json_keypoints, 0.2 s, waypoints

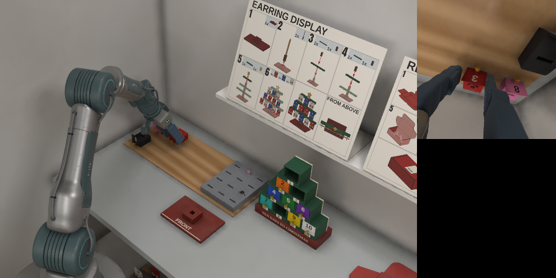R 645 272 35, 45 0 -89, 2 100 0, 49. Base. Camera -416 -935 1277, 57 54 -62, 69 -72 0
{"arm": {"points": [591.2, 272.6, 142.0, 644.7, 237.4, 34.7, 645.7, 306.7, 34.9]}, "base": [0.0, 0.0, 0.000]}

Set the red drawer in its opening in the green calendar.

{"arm": {"points": [591.4, 271.3, 133.6, 644.9, 236.2, 26.3, 645.9, 305.5, 26.5]}, "base": [0.0, -0.2, 0.000]}
